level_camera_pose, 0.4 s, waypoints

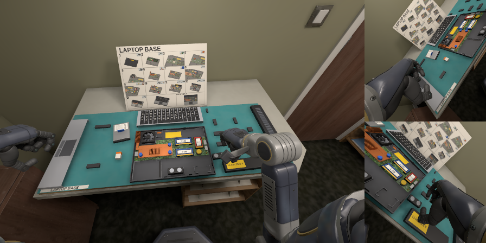R 163 503 291, -1 100 3, -28 -3 96, 19, tips 17 23 107, 17 69 108, 6 43 74, -9 40 66, -21 39 60. L -382 387 206, 0 100 0, -34 0 -94, 13, tips 17 -27 107, 18 -66 108, 7 -44 74, -10 -40 66, -21 -39 59. Base. Camera 1429, 0 76 65, 100 0 0
R541626323499600503472497596019t500500500i500500500m500500500r500500500l500500500 L404597301500600500466500406013t500500500i500500500m500500500r500500500l500500500 B500500500

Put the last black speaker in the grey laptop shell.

R536631325500600501481499598016t500503500i500497499l500500499 Li500501500
